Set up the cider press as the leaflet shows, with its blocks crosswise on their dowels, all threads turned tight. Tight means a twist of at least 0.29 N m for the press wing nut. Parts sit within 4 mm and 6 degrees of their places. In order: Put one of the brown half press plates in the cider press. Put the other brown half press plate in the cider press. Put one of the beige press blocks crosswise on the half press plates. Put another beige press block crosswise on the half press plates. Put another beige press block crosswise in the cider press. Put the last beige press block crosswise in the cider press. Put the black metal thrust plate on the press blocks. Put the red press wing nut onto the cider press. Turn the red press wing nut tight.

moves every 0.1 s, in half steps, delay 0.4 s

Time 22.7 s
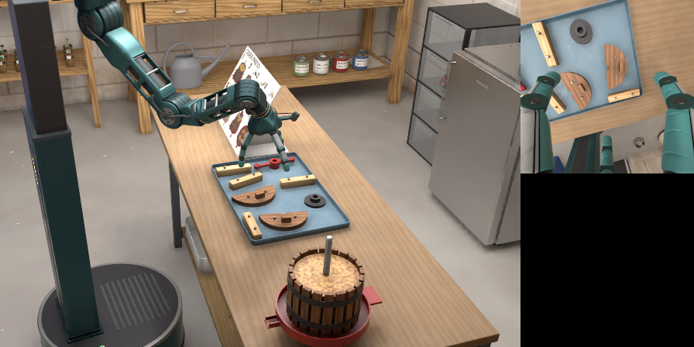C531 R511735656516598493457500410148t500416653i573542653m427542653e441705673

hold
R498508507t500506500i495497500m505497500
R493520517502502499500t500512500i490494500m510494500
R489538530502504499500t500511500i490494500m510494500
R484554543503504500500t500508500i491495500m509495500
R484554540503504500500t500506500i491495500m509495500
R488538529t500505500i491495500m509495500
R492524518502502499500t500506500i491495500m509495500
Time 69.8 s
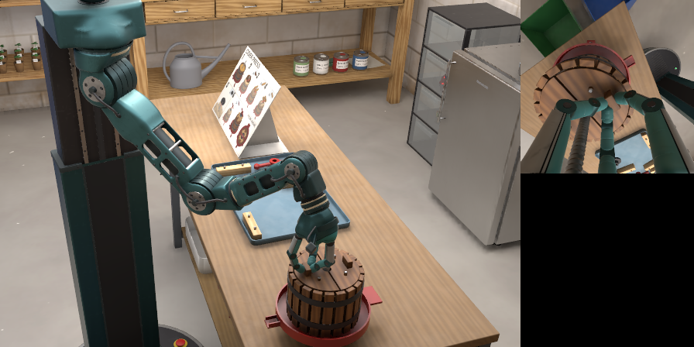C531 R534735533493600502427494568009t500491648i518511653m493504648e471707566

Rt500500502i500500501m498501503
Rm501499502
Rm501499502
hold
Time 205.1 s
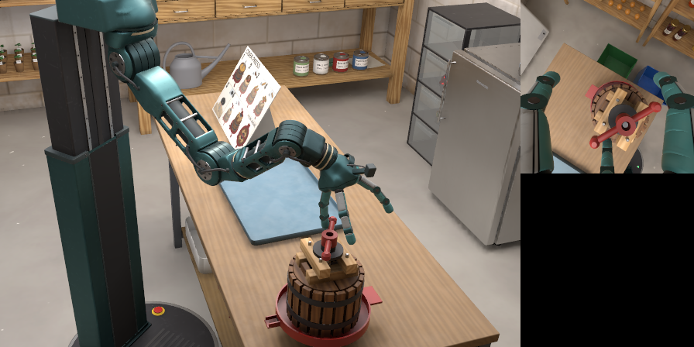C531 R557706536537589472410526465148t500416652i572542652m423544651e478696581

R511498501500502497500m511494505
Rm512493505
R508500501m513492506
Rm514492506
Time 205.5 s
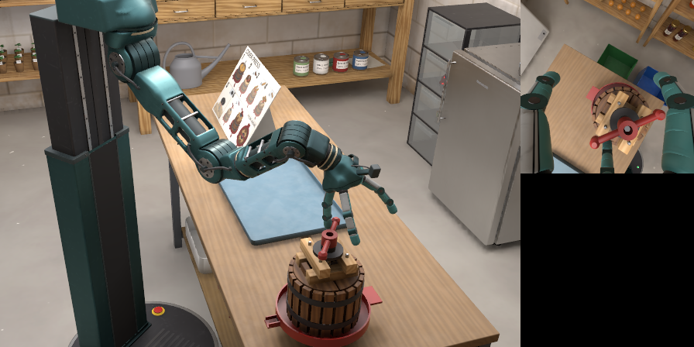C531 R559706535537589472410526464148t500416652i572542652m421546650e479694581

Rm515491506
Rm516491506
R511498498m517490506
R519498497500504494500m517490506
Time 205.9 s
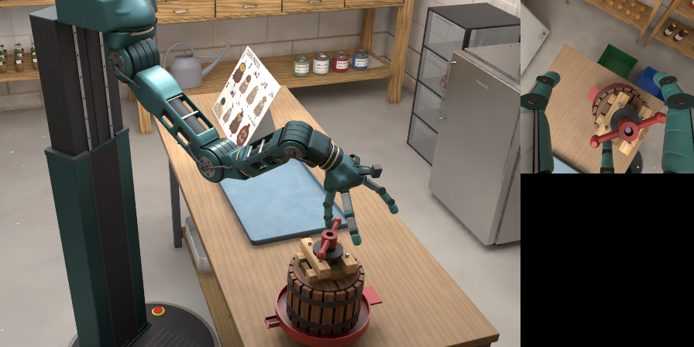C531 R560706535537589472410526464148t500416652i572542652m421545650e479694581

R523496496m518490506
R523496496m519489507
R521496497m520488508
Rm522487508
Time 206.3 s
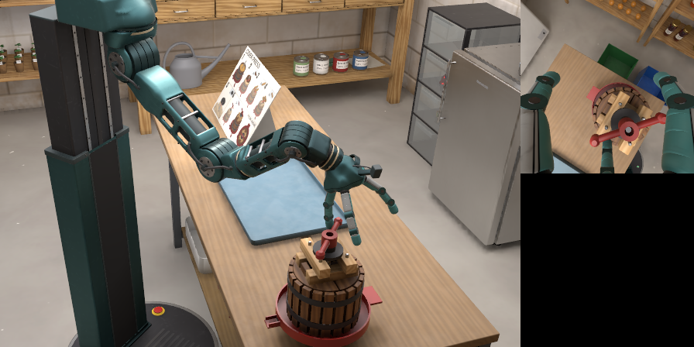C531 R560706535536589472410526464148t500416652i572542652m423544650e479694581

Rm524486509
R516498500m526485509
Rm527484509
R511496501m529483509
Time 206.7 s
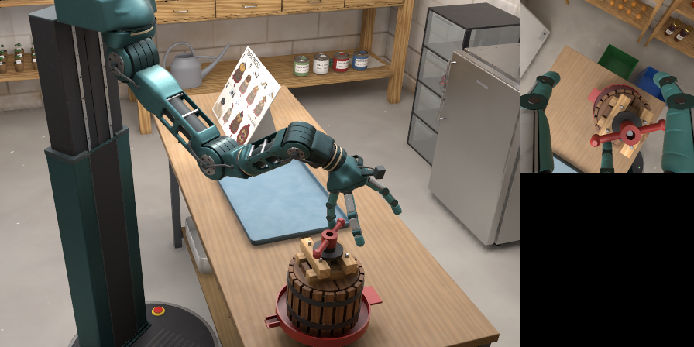C531 R561706535537589472410526465148t500416652i572542652m421546649e480692581

R504496505498506491500m530483509
R497488505m530483509
R497468505m529483508
R495450504m527484507
R482446510498504494500
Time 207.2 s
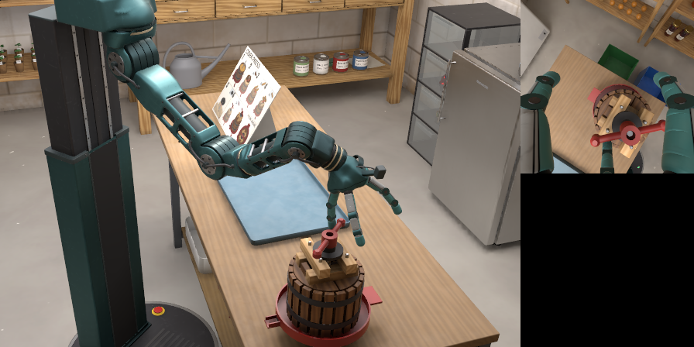C531 R561706535537589473410526464148t500416652i572542652m422545650e480692581

R460448524498502494500m489507498
R435452541495500491500m478512495
R421456553494500490500m479512494
R415460558494500490500
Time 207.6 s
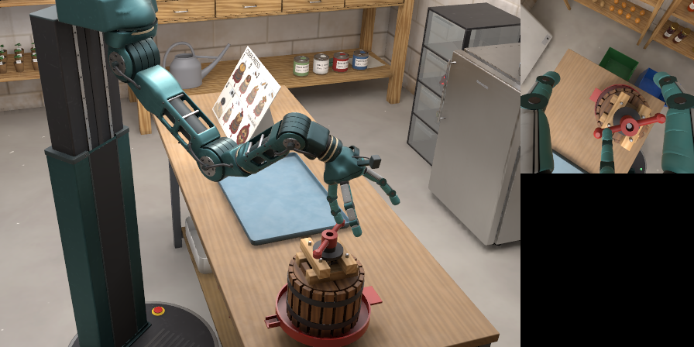C531 R560700536539587471411528466137t500416652i572542652m446531658e480693581

R417462556493500492500
R417464556493500492500
R423466551495500494500
R438474541496498495500
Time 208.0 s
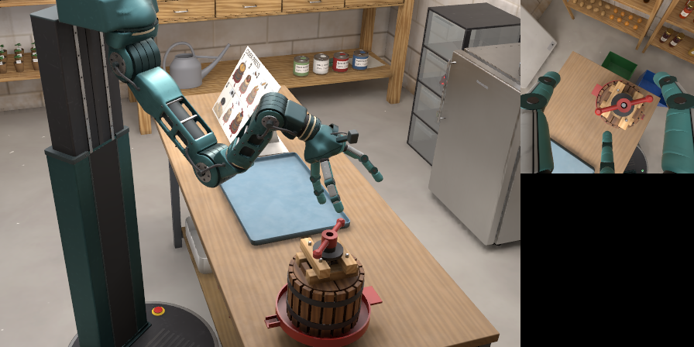C531 R548690544544584468412533465147t500416652i572542652m432539655e476699583

R454480529497498497500
R472488519499500498500
R485494510
hold
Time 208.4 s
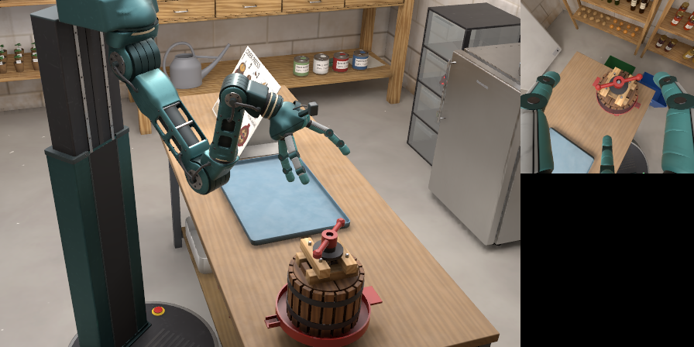C531 R531682556550578463415537463148t500416652i572542652m428542653e471705585

R498498501500500500500
hold
hold
hold
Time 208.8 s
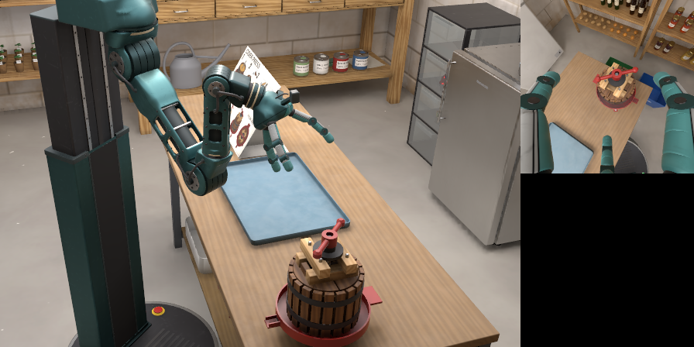C531 R524679561552577462416538462148t500416652i572542652m428542653e470706584

hold
hold
hold
hold
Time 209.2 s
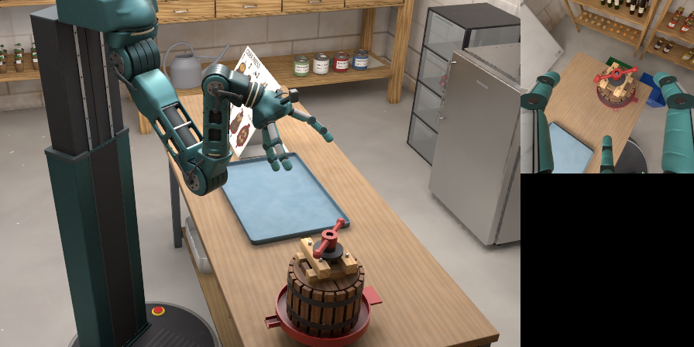C531 R524678561552576462416539462148t500416652i572542652m428542653e470706584

hold
hold
hold
hold
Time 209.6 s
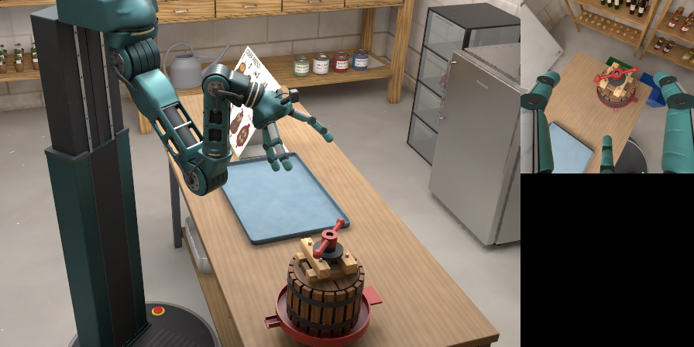C531 R524678561552577462416538462148t500416652i572542652m428542653e470706584

hold
hold
hold
hold
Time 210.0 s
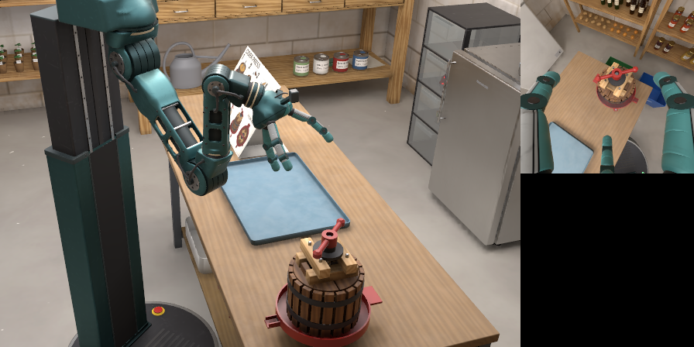C531 R524678561552577462416538462148t500416652i572542652m428542653e470706584

done
